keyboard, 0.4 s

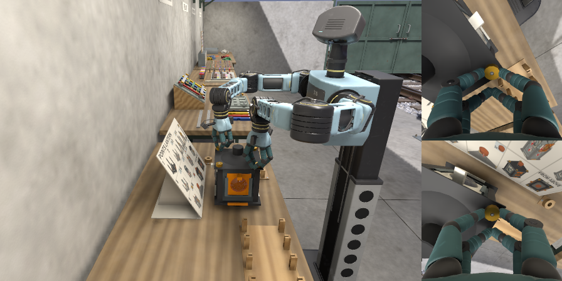R 50 482 1079, 7 100 4, -43 -1 90, 18, tips 19 -16 130, 19 18 131, -19 5 127, -19 -5 127. L 166 482 906, -5 100 -6, 78 0 -63, 17, tips 19 17 129, 19 -17 130, -19 -4 127, -19 5 126. Base. Camera 676, 0 39 92, 100 0 0

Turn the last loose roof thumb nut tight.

R> a4 s14 e47 j1 x15 L> a3 w14 e49 x14
